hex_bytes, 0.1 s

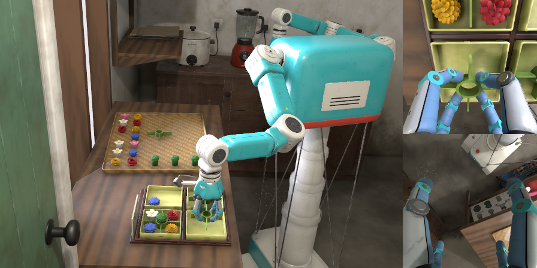R 363 512 1851, 0 100 0, -94 0 -33, 126, tips 0 -73 123, 72 0 123, 0 72 123, -72 0 123. L 52 733 998, -1 100 1, -72 -2 70, 29, tips 0 20 123, 22 0 122, 0 -23 122, -21 0 123. Base. Camera 792, 2 43 90, 100 -5 0

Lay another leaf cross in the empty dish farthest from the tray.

8008008008008008000008008008008008008008008008008008008007FA80F8358017FF7ABE23800800800800800800800800800800800800800800800
